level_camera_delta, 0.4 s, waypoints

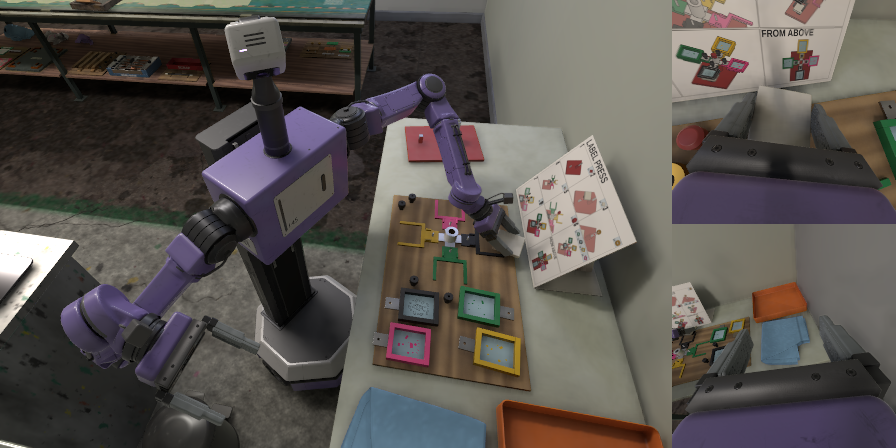R -176 554 171, 88 36 -31, -32 -3 -95, 94. L 474 934 677, 69 60 -40, -50 0 -87, 77. Base. Camera 986, -4 77 63, 100 5 0

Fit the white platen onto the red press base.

R501500500 L500460550500480500490 B500500500
